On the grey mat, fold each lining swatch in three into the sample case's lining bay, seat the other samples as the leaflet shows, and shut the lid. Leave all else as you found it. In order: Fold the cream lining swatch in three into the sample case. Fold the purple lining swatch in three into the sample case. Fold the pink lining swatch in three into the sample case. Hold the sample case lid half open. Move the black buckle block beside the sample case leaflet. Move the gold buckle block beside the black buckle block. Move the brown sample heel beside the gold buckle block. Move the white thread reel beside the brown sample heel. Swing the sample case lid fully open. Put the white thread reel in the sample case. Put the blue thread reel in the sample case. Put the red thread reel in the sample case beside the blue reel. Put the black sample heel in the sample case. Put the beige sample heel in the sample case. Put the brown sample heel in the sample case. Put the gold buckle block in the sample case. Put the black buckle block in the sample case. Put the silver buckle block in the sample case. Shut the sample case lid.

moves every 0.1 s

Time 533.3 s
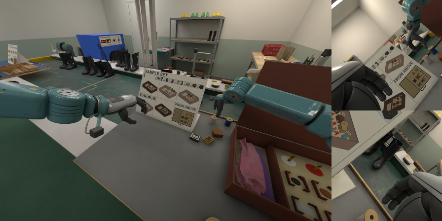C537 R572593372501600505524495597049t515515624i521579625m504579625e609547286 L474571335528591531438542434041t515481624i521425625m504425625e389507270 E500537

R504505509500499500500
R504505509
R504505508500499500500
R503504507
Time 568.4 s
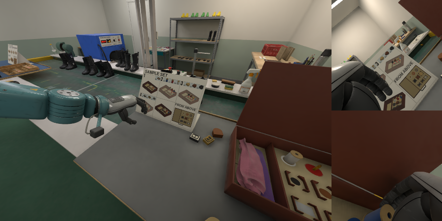C537 R665590295514599495581491558024t516528624i521567625m504569625e635538209 L474571335528591531438542434041t515481624i521425625m504425625e389508270 E500537

R500506500
R500506500
R500506500
R500505500
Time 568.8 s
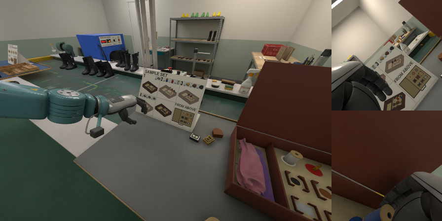C537 R665593294514599495581491558024t516528624i521567625m504569625e635538209 L474571335528591531438542434041t515481624i521425625m504425625e389508270 E500537

R500505500
R500506500
R500506500t500515496m500496499
R500506500
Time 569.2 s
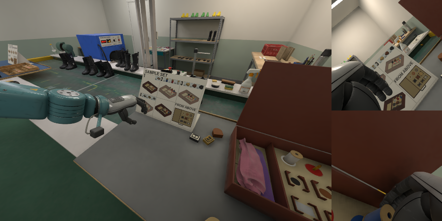C537 R665595294514599496581491558024t516528624i521567625m504569625e635538210 L474571335528591531438542434041t515481624i521425625m504425625e389508270 E500537

R500506500
R500506500
R500505500
R500505500
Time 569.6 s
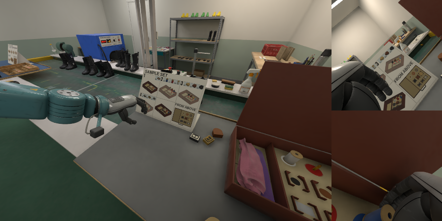C537 R665598294514599495581491558025t515528624i521566625m504569625e635538210 L474571335528591531438542434041t515481624i521425625m504425625e389508270 E500537

R500506500
R500506500
R500506500
R500506500
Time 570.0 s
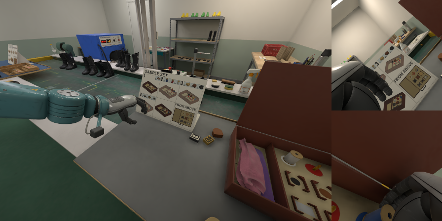C537 R665600294514599496581491558025t515528624i521566625m504569625e635538210 L474571335528591531438542434041t515481624i521425625m504425625e389508270 E500537

R500506500
R500505500
R500505500
R500505500
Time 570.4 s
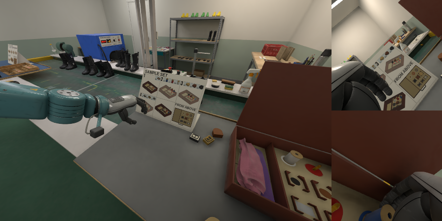C537 R665603295514599496581491558025t515528624i521566625m504569625e635538211 L474571335528591531438542434041t515481624i521425625m504425625e389508270 E500537

hold
R500502500
R500500500
Rt503515496
hold
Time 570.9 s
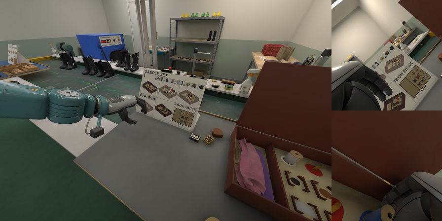C537 R665603295514599496581491558024t515528624i521566625m504569625e635538211 L474571335528591531438542434041t515481624i521425625m504425625e389508270 E500537

hold
hold
hold
Rt501509498i499495499m500497499
Rt500501500i500499500m500499500
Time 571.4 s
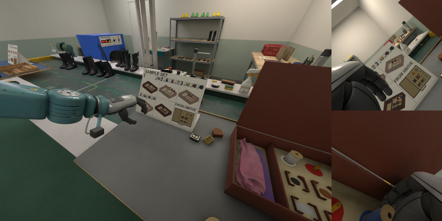C537 R665603295514599495581491558025t515528624i521567625m504569625e635538211 L474571335528591531438542434041t515481624i521425625m504425625e389508270 E500537

Rt500499500i500501500m500501500
Rt500499500i500501500m500502500
Rt500498500i500502500m500503500
hold
Rm500501500
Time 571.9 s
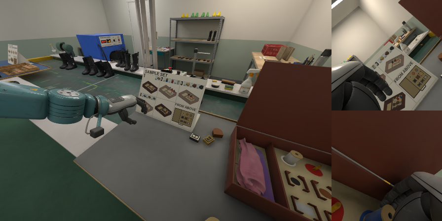C537 R665603295514599495581491558031t515525624i521570626m504572625e635538211 L474571335528591531438542434041t515481624i521425625m504425625e389508270 E500537

Rt500498500i500501500m500499500
Rt500495500i500504500m500501500
hold
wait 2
Rt500497500i500503500m500503500
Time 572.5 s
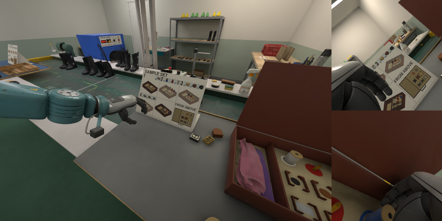C537 R665603295514599496581491558038t515520624i521573626m504573625e635538211 L474571335528591531438542434041t515481624i521425625m504425625e389508270 E500537

hold
Ri500502500m500502500
hold
R500495500
R500484500
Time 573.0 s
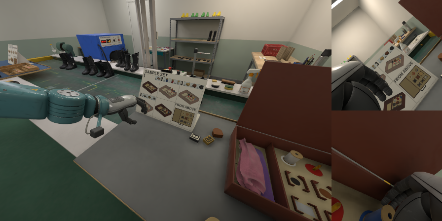C537 R665602295514599495581491558043t515518624i521576626m504576625e635538211 L474571335528591531438542434041t515481624i521425625m504425625e389508270 E500537

R500473499
R499467499
R496466497500497501500t500498500i500502500m500502500
R493468492501492503500
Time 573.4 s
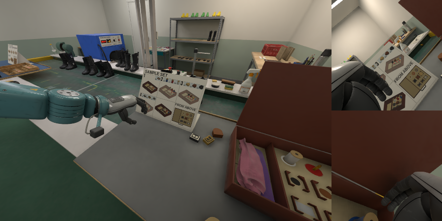C537 R664589294514599496580492559043t515518624i521576626m504576625e634537208 L474571335528591531438542434041t515481624i521425625m504425625e389508270 E500537

R490472486502488504500t500497500i500503500m500503500
R486477480502486504500e488499468
R487485482501488504500e489501473
R493493490
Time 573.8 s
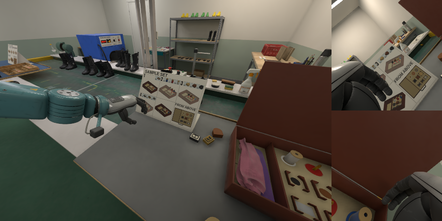C537 R659579287508600500568494573049t515515624i521579626m504579625e630536196 L474571335528591531438542434041t515481624i521425625m504425625e389508270 E500537

hold
hold
hold
hold
hold
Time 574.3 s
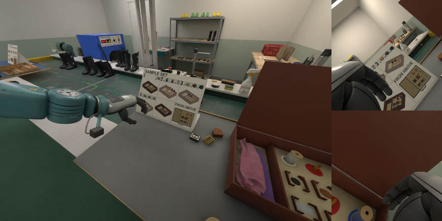C537 R658579286508600500568495573049t515515624i521579626m504579625e630536195 L474571335528591531438542434041t515481624i521425625m504425625e389507270 E500537

B494505504
B483515512
R498498498501500500500 B472525519
B465531523
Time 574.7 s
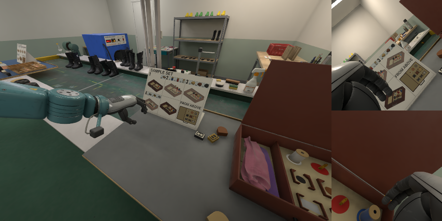C537 R658579286507600500568495573049t515515624i521579626m504579625e629536195 L474571335528591531438542434041t515481624i521425625m504425625e389507270 E500537

B463532524
B468528522
B477520516
B489510508
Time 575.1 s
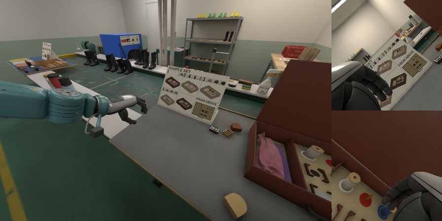C537 R658578286508600501568494573049t515515624i521579626m504579625e630536196 L474571335528591532438543434041t515481624i521425625m504425625e389508271 E500537

hold
hold
hold
hold
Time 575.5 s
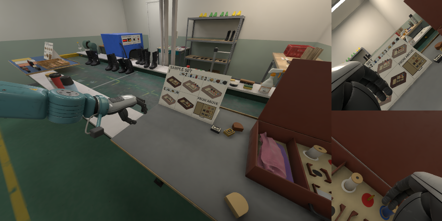C537 R658579286507600501568495573049t515515624i521579626m504579625e629536195 L474571335528591531438542434041t515481624i521425625m504425625e389507270 E500537

hold
hold
hold
L500499500
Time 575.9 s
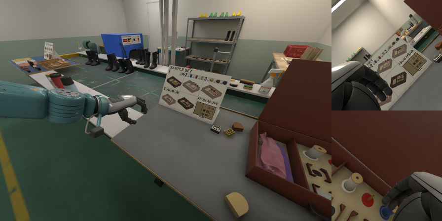C537 R658579286507600501568495573049t515515624i521579626m504579625e629536195 L474571335528591531438542434041t515481624i521425625m504425625e389507270 E500537

L500498500
R500501500e501496500 L500496500e497501499
Re501494500 L500494500e496501499
Re501493500 L500492499e497498499
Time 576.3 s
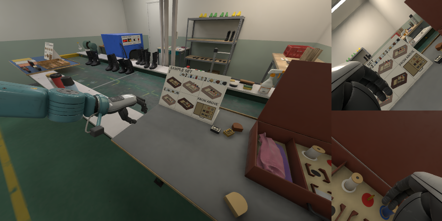C537 R658580287507600501568495573049t515515624i521579626m504579625e630536196 L474570336528591531438542434041t515481624i521425625m504425625e388509270 E500537

Re501493500 L500491499e498496499
Re502491500 L500489500e498494499
Re502490500 L500489500e499492499
Re502488500 L500487500e499491498
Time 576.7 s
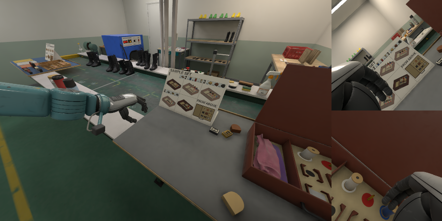C537 R658585289507600501568494573049t515515624i521579626m504579625e630537197 L474571337528591531438542434041t515481624i521425625m504425625e388511272 E500537

Re502487501 L500485500e499490498
Re502486501 L500484500e499488498
R500501500e503485501 L500483500e500486498
Re503484502 L500482500e500485498
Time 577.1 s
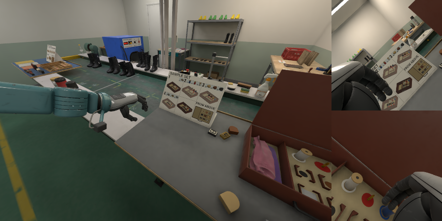C537 R658592291507600501568495573049t515515624i521579626m504579625e631538200 L474571340528591531438542434041t515481624i521425625m504425625e387512273 E500537

Re503483502 L500481500e500484498
Re503483502 L500480500e500484498
Re503482503 L500479500e500483498
Re503482504 L500478500e500482497
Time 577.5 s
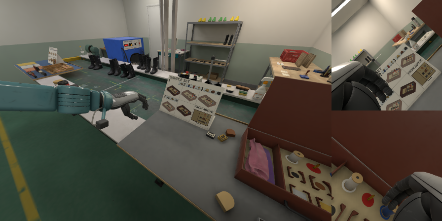C537 R658601294507600501568495573049t515515624i521579626m504579625e632540204 L474571342528591531438542434041t515481624i521425625m504425625e387514275 E500537

Re503483504 L500478500e500482497
Re503484504 L500478500e500481497
Re503483505 L500477500e500480497
Re503483506 L500477500e500481498
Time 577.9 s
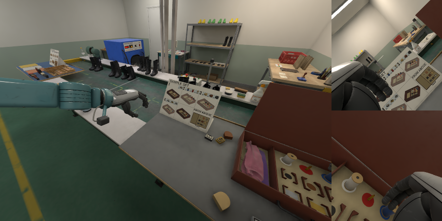C537 R658610296507600501568494573049t515515624i521579626m504579625e634541208 L474569344528591531438542434041t515481624i521425625m504425625e388514276 E500537

Re503482506 L500477501e500481498
Re503482507 L500479501e500482498
Re502484506 L500482500e500484499
Re502484507 L500481500e499484499
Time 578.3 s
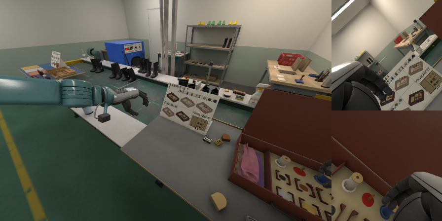C537 R658619298507600501568495573049t515515624i521579626m504579625e635542212 L474569346528591531438542434041t515481624i521425625m504425625e388515277 E500537

Re503482508 L500479500e499483499
Re503482510 L500479500e499483499
Re502482510 L499479500e499484499
Re502482511 L499480500e499485499
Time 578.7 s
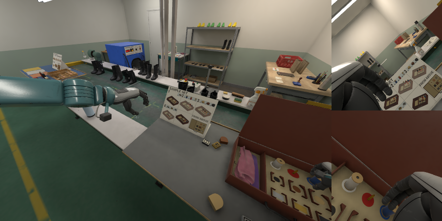C537 R658629299507600501568495573049t515515624i521579626m504579625e636544218 L474570348528591531438542434041t515481624i521425625m504425625e387518278 E500537

R500499500e502483511 L500481500e499485499
Re501484510 L500483500e499487500
Re501484512 L500482501e498488500
Re501483514 L500484500e498488501
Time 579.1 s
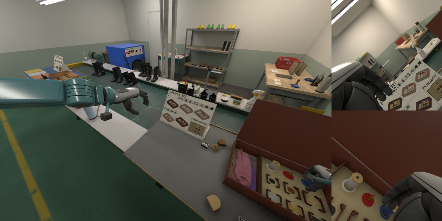C537 R658637300507600501568494573049t515515624i521579626m504579625e637546224 L474570349528591531438542434041t515481624i521425625m504425625e387520279 E500537

Re501485513 L500486500e499490500
Re501487511 L500487500e499492500
Re500490509 L500489500e499495500
Re500491508 L500489500e498496500
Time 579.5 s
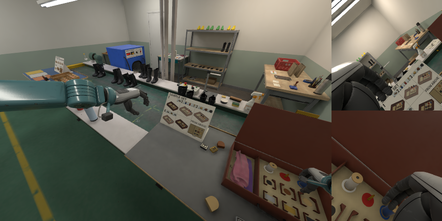C537 R658643301507600501568494573049t515515624i521579626m504579625e637546230 L474571350528591531438542434041t515481624i521425625m504425625e386523279 E500537

Re500493506 L500491500e498497500
R500498500e500494505 L500493500e499499500
Re500495504 L500495500e498502500
L500496500e498504500
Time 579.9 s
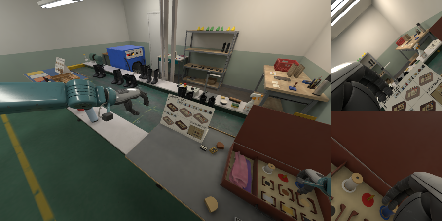C537 R658646301507600501568495573049t515515624i521579626m504579625e637547233 L474571350528591531438542434041t515481624i521425625m504425625e385526280 E500537

Le498505500
hold
R500500500
hold
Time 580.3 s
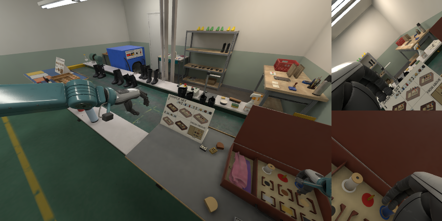C537 R658647301507600501568494573049t515515624i521579626m504579625e637547233 L474572350528591531438542434041t515481624i521425625m504425625e385528280 E500537

hold
R493500488500498501500
R485500476500495501500
R481500468500494501500
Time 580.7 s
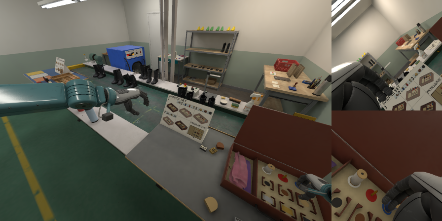C537 R654647294507600501564495576049t515515624i521579626m504579625e637546228 L474571350528591531438542434041t515481624i521425625m504425625e385528280 E500537

R479500465500493501500e499489476 Le500501500
R478501463500492502500
R477502461500491502500 L500500501
R476502461500491502500
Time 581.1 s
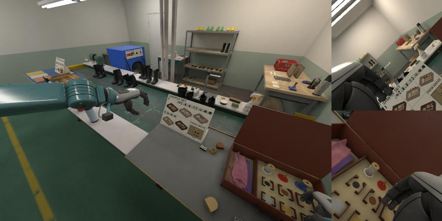C537 R644648278504600502555496584049t515515624i521579626m504579625e636542217 L474571350528591531438542434041t515481624i521425625m504425625e385528280 E500537

R476502460500491502500
R477503462500490502500
R478504464499490502500
R480505467499491502500
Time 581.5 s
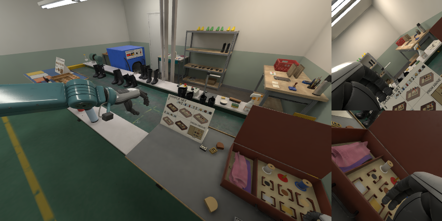C537 R634649262502600502542498591049t515515624i521579626m504579625e632540204 L474571350528591531438542434041t515481624i521425625m504425625e385528280 E500537

R482506469500492501500
R486509472500493500500e499496498
R487512475500494500500e516488539
R487515479500494501500e521495559
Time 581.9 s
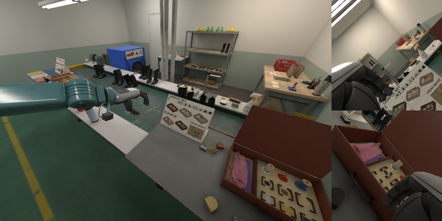C537 R628653250502600502533498594049t515515624i521579626m504579625e632538205 L474571350528591531438542434041t515481624i521425625m504425625e385528280 E500537

R486517483501494501500e516508557
R488517483501495500500e510518546
R489517484500496500500
R492516487500496500500
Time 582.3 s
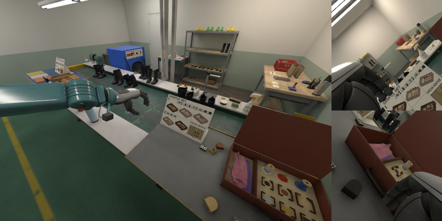C537 R623661243501600503526497597049t515515624i521579626m504579625e637545225 L474571350528591531438542434041t515481624i521425625m504425625e385528280 E500537

R494515490500496500500
R497510494
hold
hold
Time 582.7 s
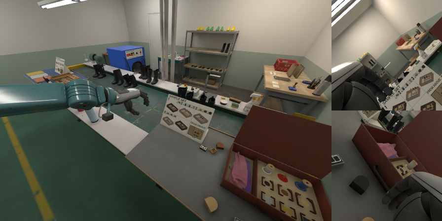C537 R622664241501600503523497597049t515515624i521579626m504579625e637551231 L474571350528591531438542434041t515481624i521425625m504425625e385528280 E500537

hold
R500501500
R500504500
R500506499
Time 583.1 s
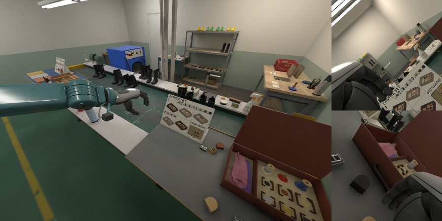C537 R622665241501600503523497597049t515515624i521579626m504579625e636552232 L474571350528591531438542434041t515481624i521425625m504425625e385528280 E500537

R500506499
R500506499e499506501
R500505499
R500505499
